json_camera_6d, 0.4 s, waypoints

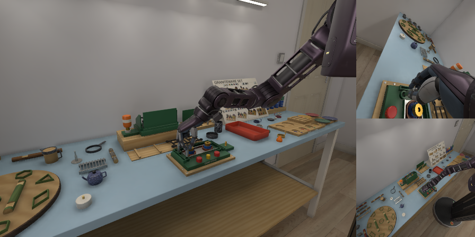R 32 101 617, 1 96 29, -100 1 1, 4, tips 12 29 104, 20 44 105, 5 47 105, -8 36 47, -19 35 43. Base. Camera 355, -1 -96 -29
{"arm": {"position": [0.032, 0.101, 0.617], "rotation": [-0.006, 0.293, -0.956, -1.000, 0.011, 0.009], "gripper": 0.004, "thumb": [0.012, 0.029, 0.104], "index": [0.020, 0.044, 0.105], "middle": [0.005, 0.047, 0.105], "ring": [-0.008, 0.036, 0.047], "little": [-0.019, 0.035, 0.043]}, "base": [0.000, 0.000, 0.000]}

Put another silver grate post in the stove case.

{"arm": {"position": [0.031, 0.115, 0.621], "rotation": [-0.006, 0.293, -0.956, -1.000, 0.011, 0.009], "gripper": 0.000, "thumb": [0.012, 0.038, 0.101], "index": [0.019, 0.042, 0.104], "middle": [0.005, 0.040, 0.102], "ring": [-0.008, 0.036, 0.047], "little": [-0.018, 0.035, 0.043]}, "base": [0.000, 0.000, 0.000]}
